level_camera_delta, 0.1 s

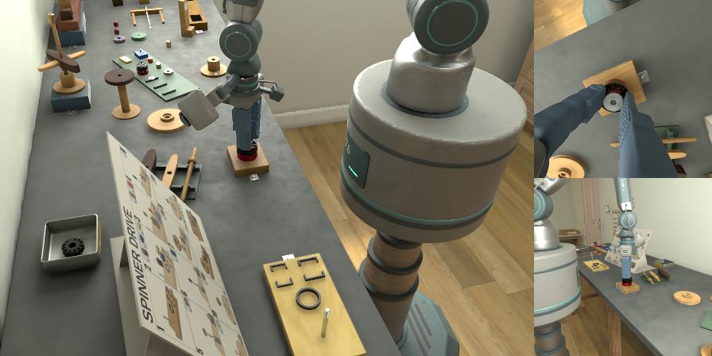R -38 636 895, 2 100 -1, -40 0 -92, 27. Base. Camera 704, 1 64 77, 100 -2 0

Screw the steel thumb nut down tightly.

R494501505501561500473 B500500500
